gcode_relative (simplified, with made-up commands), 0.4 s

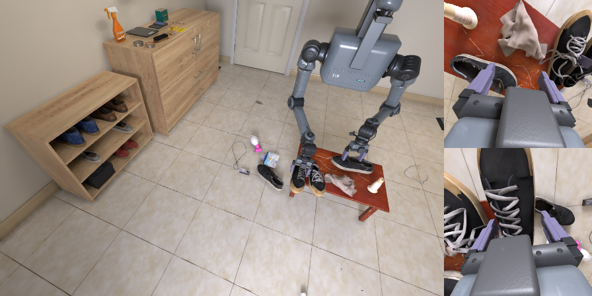R 388 -75 279, 13 0 -99, 5 -100 0, 94. L 270 196 428, 13 5 -99, 33 -95 0, 94. Base. Camera 1402 -262 1405, -65 -25 -72, -38 92 3

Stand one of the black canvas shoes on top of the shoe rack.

T1 G91 G1 X0.0 Y-0.2 Z-18.5
